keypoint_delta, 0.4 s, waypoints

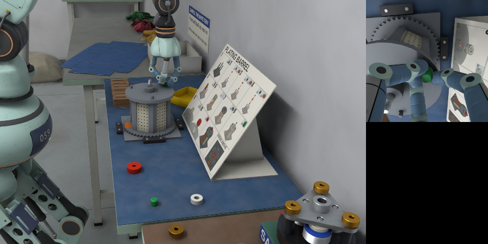R -43 418 1179, 1 100 1, 93 0 -38, 10, tips 0 -7 142, -6 16 140, -8 -12 139. Base. Camera 556, 1 43 90, 100 -3 0

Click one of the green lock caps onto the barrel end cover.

R500501496505501498495501502t500505497i496494497m507500497 B499499500
